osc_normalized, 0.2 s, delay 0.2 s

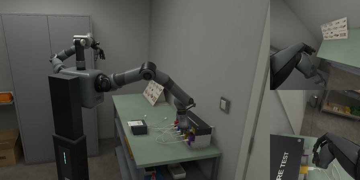R 289 -710 983, 42 -10 -90, -88 -31 -37, 0, tips 15 38 107, 24 51 109, 6 44 68, -13 41 61. L 520 209 1385, 0 0 -100, -100 0 0, 96, tips 17 13 122, 29 -106 123, 6 -107 125, -18 -107 121. Base. Camera -960 -963 1668, 84 45 -30, 47 -88 1

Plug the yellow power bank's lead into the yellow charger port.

[0.036, -0.023, 0.000, 0.000, 0.000, 0.000, 1.00, -0.001, 0.008, -0.007, 0.000, 0.000, 0.000, 0.000, 0.000, 0.000, 0.000, 0.000, 0.000, 0.000, 0.000, 0.000, 0.000, 0.000, 0.000, -1.00, 0.000, 0.000, 0.000, 0.000, 0.000, 0.000, 0.000, 0.000, 0.000, 0.000, 0.000, 0.000, 0.000, 0.000, 0.000]
